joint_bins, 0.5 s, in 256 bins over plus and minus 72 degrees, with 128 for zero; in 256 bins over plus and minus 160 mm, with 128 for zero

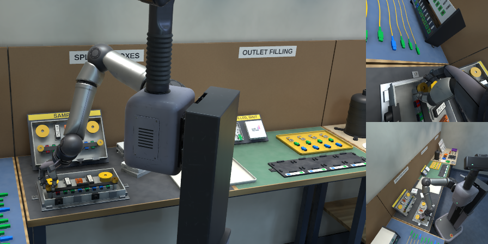R joints 111 18 27 117 37 54 -38, 456 -97 52, 1 1 -100, 96 -27 0, 18, tips 11 23 104, 20 52 105, 5 54 105, -8 34 48. Torso joints 833. Base. Camera -368 1147 857, 27 -90 -36, -95 -31 6

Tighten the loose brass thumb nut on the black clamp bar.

109 120 153 85 203 167 165 8 128 128 128 128 128 128 128 128 128 128 129 127 128 128 128 128
